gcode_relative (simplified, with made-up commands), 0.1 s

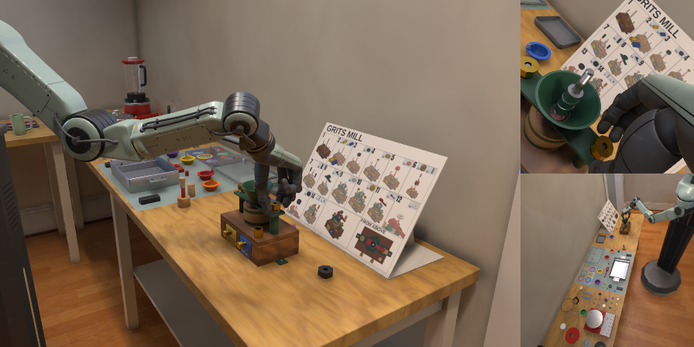R -50 -680 926, 0 0 -100, 63 -78 0, 35, tips 19 29 148, 31 83 150, 8 83 149, -13 49 80. Base. Camera -983 -520 1327, 94 -13 -33, -13 -99 0

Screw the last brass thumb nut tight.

G91 G1 X0.0 Y0.0 Z0.0 A0.0 B0.2 C0.5 S27.9
M100 (thumb) 0.0 3.0 0.0
M100 (index) 0.0 -3.0 0.0
M100 (middle) 0.0 -3.0 0.0
